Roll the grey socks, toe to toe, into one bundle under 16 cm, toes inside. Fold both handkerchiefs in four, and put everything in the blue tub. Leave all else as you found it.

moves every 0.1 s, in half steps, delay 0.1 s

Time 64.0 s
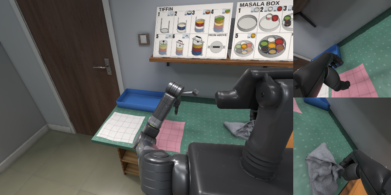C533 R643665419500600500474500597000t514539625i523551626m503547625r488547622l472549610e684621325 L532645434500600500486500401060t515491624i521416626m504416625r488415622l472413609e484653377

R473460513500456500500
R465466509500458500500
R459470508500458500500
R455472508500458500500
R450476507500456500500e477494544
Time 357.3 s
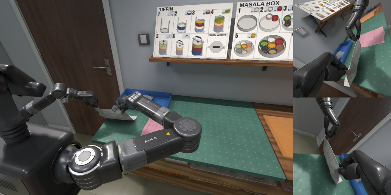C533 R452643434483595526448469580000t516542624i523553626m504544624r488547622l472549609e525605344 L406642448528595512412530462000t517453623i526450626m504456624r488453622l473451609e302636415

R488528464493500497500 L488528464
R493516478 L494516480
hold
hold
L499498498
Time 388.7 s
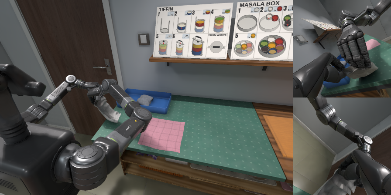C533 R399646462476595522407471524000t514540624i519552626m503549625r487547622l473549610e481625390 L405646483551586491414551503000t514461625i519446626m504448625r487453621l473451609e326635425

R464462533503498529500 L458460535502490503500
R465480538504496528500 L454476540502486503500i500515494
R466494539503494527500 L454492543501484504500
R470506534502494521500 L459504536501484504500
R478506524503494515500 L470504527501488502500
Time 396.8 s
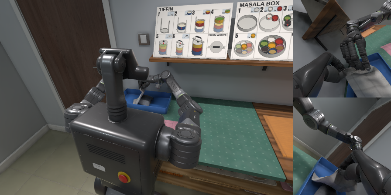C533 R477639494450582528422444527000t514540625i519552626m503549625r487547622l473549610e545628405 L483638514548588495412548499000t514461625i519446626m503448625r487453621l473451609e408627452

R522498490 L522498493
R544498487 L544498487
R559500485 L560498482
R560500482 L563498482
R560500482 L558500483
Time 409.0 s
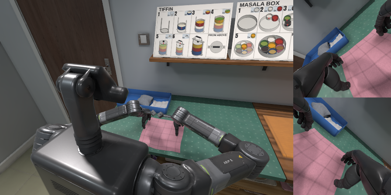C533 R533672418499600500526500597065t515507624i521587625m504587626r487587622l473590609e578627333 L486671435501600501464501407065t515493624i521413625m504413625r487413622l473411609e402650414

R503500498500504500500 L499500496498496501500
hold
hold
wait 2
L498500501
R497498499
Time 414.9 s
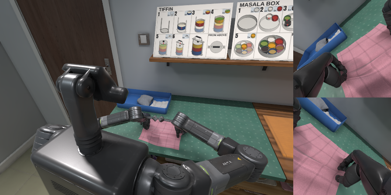C533 R535679418501600501531498595017t515519625i521549625m504554626r487547622l472549609e577630332 L486679433501600502470502405003t516464621i522456624m504437624r487448622l472446609e402653412

Rm500494500 Lm500504500r500504500l500504500
Rt500512499i500497499m500499499 Lt502491498m500504500
Rt501520497i499493497m500499498 Lt503491497
Rt502527494i499489495m500496497 Lt503490497m500502499
Rt502521494i499491496m500495498 Lm500502500
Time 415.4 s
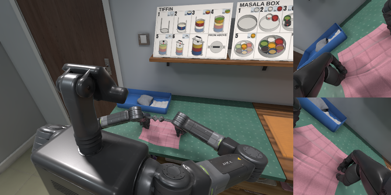C533 R535679418501600501531498595004t515528624i521545624m504549625r487547622l472549609e577630332 L486679433501600502469502405000t513460621i523456623m504443624r487453622l472450609e402653412

hold
Rt501518494m501495498 Lt504491497m500501500
Rt501519494m501494498 Lt504490497
L497498499t503494498i497504498m500498500r500497501l499497501
Lt502510502i499488503m500486502r499487502l496486503
Lt502528503i500468503m500476502r498471502l498471502
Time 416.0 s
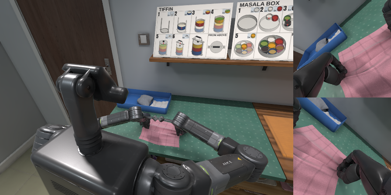C533 R535679418500600501531499595000t516533624i523545624m504547625r487547622l472549609e577629332 L486679433501600502470502405000t513459621i522455624m504444623r487452622l472450609e402653412

Rt501520493 L499496498498500501500t502533503i502463501m500473501r499465499l501470500
Li499475499r501475498l502479498
Li498484498m500491500r502487498l501487497
L499496498l502493498
Lt500503500
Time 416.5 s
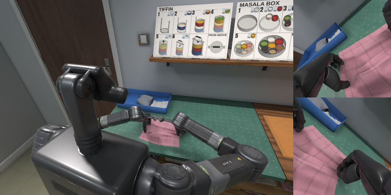C533 R535679418500600501531498595000t516533624i523545624m504546625r487547622l472549609e577629332 L486679433500600501469501405060t515491624i521418626m504414625r487414622l471415610e402653412

L501496497i500495500
L499498496t500501500i500499500
Li500501500
L498498497
hold
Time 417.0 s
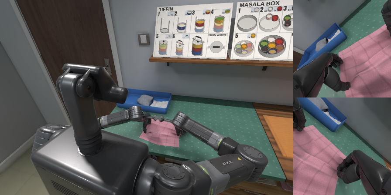C533 R535679418500600501531499595000t516533624i523545624m504546625r487547622l472549609e577629332 L486679433500600501469501405066t515494624i521412625m504413625r487413622l472411609e402653412

L499498496
hold
hold
L499498498
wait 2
L503496505
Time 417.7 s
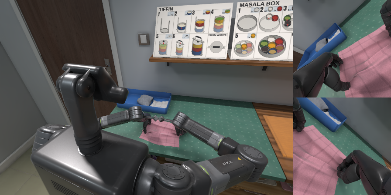C533 R535679418500600501531499595000t516533624i523545624m504546625r487547622l472549609e577629332 L486679432500600501470501405065t515494624i521413625m504413625r487413622l473411609e402653412

L508498512498500501500
L508504512
L504512507
hold
L497506499
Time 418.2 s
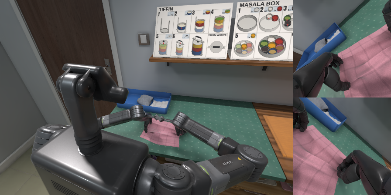C533 R535679418500600501531499595000t516533624i523545624m504546625r487547622l472549609e577629332 L488680434500600500469500405065t515494624i521413625m504413625r487413622l473411609e404653412

Li501499500
Lt500499500
hold
Lt500494500i500505500m500505500r500505500l500505500
L498504497500500500500
Li500506500r500505500l500504500
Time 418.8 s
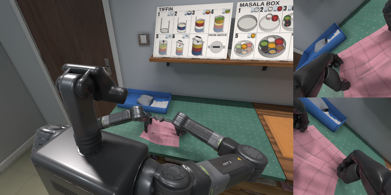C533 R535679418500600501531499595000t516533624i523545624m504546625r487547622l472549609e577630332 L488680434500600501470501405062t515492624i521415625m504414625r487416622l473414609e404653412

Lt500495500i500505500m500505500r500505500l500504500
Lt500495500i500505500m500505500r500505500l500505500
Lt500495500i500505500r500505500
Lt500495500i500505500m500505500r500505500l500504500
Lt500494500i500505500m500505500r500505500l500505500
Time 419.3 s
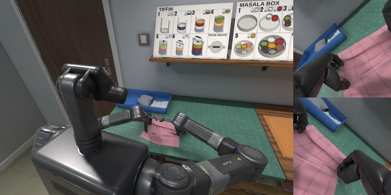C533 R535679418500600501531499595000t516533624i523545624m504546625r487547622l472549609e577630332 L488680434500600501470501405056t515491624i521423625m504417625r487423622l473420609e404653412

Li500505500m500505500r500506500l500505500
Lt500494500i500505500m500505500r500506500l500505500
L498504497500500500500i500505500m500505500r500506500l500505500
L498504497502500499500t500494500i500505500m500505500r500506500l500505500
Lt501494500i500505500m500505500r500506500l500505500
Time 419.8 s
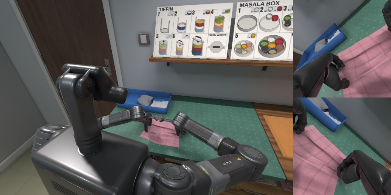C533 R535679418500600501531498595000t516533624i523545624m504546625r487547622l472549609e577630332 L488680434500600501470501405047t514488624i521430625m504422625r487432622l473429609e404653412

Lt501494500i500505500m500505500r500506500l500505500
Lt501493500i500505500m500505500r500506500l500505500
Lt501493500i500506500m500505500r500506500l500505500
Lt501497500i500507500m500505500r500506500l500505500
Li500508499m500505500r500506500l500505500
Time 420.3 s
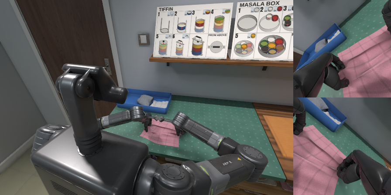C533 R535679418500600501531499595000t516533624i523545624m504546625r487547622l472549609e577630332 L488680434501600502470502405037t514484625i521435626m504430625r487442622l472436609e403653411

Li500503499m500505500r500506499l500505500
Lm500505500r500506499l500505500
Lm500505500r500506500l500505500
L496504498m500505500l500505500
L496502498t500501500m500505500r500503500l500505500
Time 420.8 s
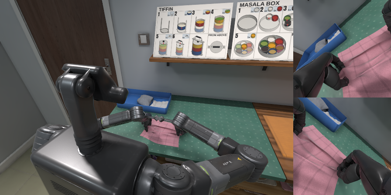C533 R535679418500600501531498595000t516533624i523545624m504546625r487547622l472549609e577630332 L488680434501600502470502405030t515483624i521439625m504437625r487451622l472444609e403653411

Lm500506500l500506500
Lm500506500
L498502497m500506499
Lt500490499i500503499m500502498r500493500l501494500
Lt501483498i500507498m500503498
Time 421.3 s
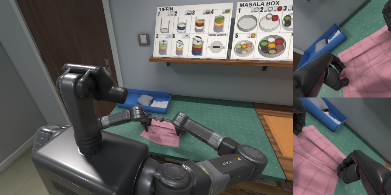C533 R535679418500600501531499595000t516533624i523545624m504546625r487547622l472549609e577629332 L488680434501600502470502405028t515484624i521439625m504443626r487453622l472451609e403653412

Lt502477496i500509497m500503498r500495500
Lt502480496i500508498m500504499r500499500l500499500
Lt501487497i500506499m500504499r500502500l500502500
Li500505499m500504500r500503500l500504500
Lt500493498i499506498r500504500
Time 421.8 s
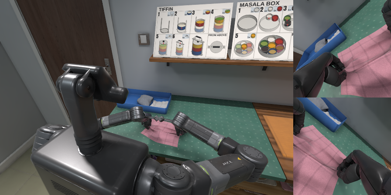C533 R535679418500600501531499595000t516533624i523545624m504546625r487547622l472549609e577629332 L488680434501600502470502405001t516463622i521447624m504447624r487448622l473446610e403653411

R497494499502500499500 L499494498502500499500t501490497i499508498m501505499r500504500l500503500
R497472499506500498500 L497470499506500498500t501489497i499509498m501505499l500503500
R498446501509500496500 L498442501509500496500t501488496m500506498r500502500
R500426507512502497500 L498422508511502495500t501486495i500510496m500506498
R500420514512502497500 L501418516512504497500i500511496m500507498e505464523
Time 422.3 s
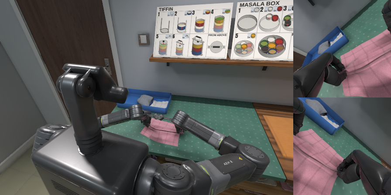C533 R535675418502600505531495595000t516533624i523545624m504545625r487547622l472549609e578628332 L488675434502600505470505405000t516463622i520448625m504450625r487452622l472450610e404652412

R498422523511504495500 L500422529512504497500t501485495e502460525
R497426531513506494500 L499424539512506497500i499511496e498460523
R495432537513508494500 L498430547511506495500t501483495m501506497e494464521
R495434539511508495500 L500432550513508494500t501483494i498511496m501507497
R497436538511508495500 L502438549511508495500i498512496
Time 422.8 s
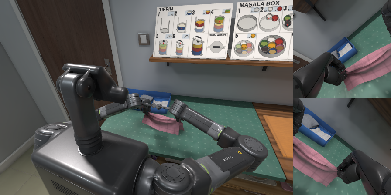C533 R535657425506599515534484593000t515533624i523545624m504545625r487547622l472549609e577623336 L488657442505599515466516407000t516464623i521449625m504451625r487453622l473451610e404643418

R497440535511506495500e488474532 L500440548511508495500t501483494
R497450531509506496500 L500450540509506496500t501482494i500513495m501507497
R498460523508504497500 L498460530508504497500t501481493i500513495
R497478514 L500478514t501480493
L499488506m500508496
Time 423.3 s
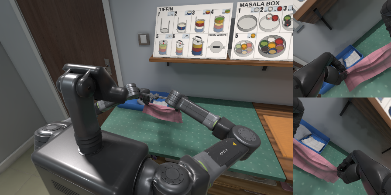C533 R534643434510597523538475589000t515533624i523545624m504545625r487547622l472549609e574617344 L489643454510597523461525411000t517465624i522450625m505451626r487453622l473451610e403636421

R499496498
hold
hold
R499498498500502500500
hold
